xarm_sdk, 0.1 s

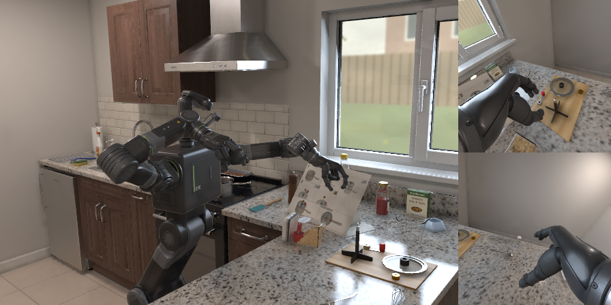R 359 -219 433, 44 16 -88, 86 -37 36, 96, tips 15 -12 123, 24 105 124, 6 106 125, -10 40 66, -22 39 59. L 571 190 281, 35 -23 -91, -72 -69 -11, 36, tips 16 -22 124, 24 -73 125, 6 -73 125, -10 -40 65, -21 -39 59. Base. Camera 1084 -1398 744, -53 83 -19, 85 53 -3
right.set_servo_cartesian([358.6, -218.7, 432.6, 158.0, -17.5, 73.3])
right.set_gripper_position(850)
right.move_thumb(15.0, -12.1, 123.0)
right.move_index(23.5, 105.2, 124.5)
right.move_middle(6.4, 106.4, 125.1)
right.move_ring(-10.0, 40.2, 66.4)
right.move_little(-21.6, 39.1, 59.3)
left.set_servo_cartesian([571.5, 190.3, 280.6, -173.4, -23.9, -49.1])
left.set_gripper_position(319)
left.move_thumb(15.6, -22.2, 124.0)
left.move_index(23.5, -73.1, 125.0)
left.move_middle(6.4, -73.3, 124.8)
left.move_ring(-10.1, -40.2, 64.8)
left.move_little(-21.5, -39.0, 58.8)
base.move(0.0, 0.0, 0.0)

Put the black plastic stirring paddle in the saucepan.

right.set_servo_cartesian([358.6, -218.7, 432.4, 158.0, -17.5, 73.4])
right.move_thumb(15.1, -11.7, 122.9)
right.move_index(23.6, 105.5, 124.6)
right.move_middle(6.5, 106.7, 124.8)
right.move_ring(-10.1, 40.4, 66.3)
right.move_little(-21.4, 39.2, 59.6)
left.set_servo_cartesian([615.4, 184.1, 248.6, -176.4, -25.0, -43.9])
left.set_gripper_position(389)
left.move_thumb(15.1, -18.0, 124.3)
left.move_index(23.5, -76.2, 125.3)
left.move_middle(6.4, -75.7, 125.2)
left.move_ring(-10.1, -40.0, 66.4)
left.move_little(-21.5, -39.0, 59.8)
base.move(0.0, -0.1, 0.0)
